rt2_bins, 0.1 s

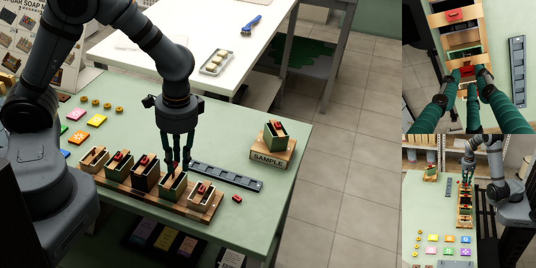R 344 -176 127, 0 0 -100, 85 52 0, 28. Base. Camera -326 -527 847, 71 31 -63, 42 -91 3

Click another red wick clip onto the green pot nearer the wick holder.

0 128 128 127 128 128 127 255 128 128 128
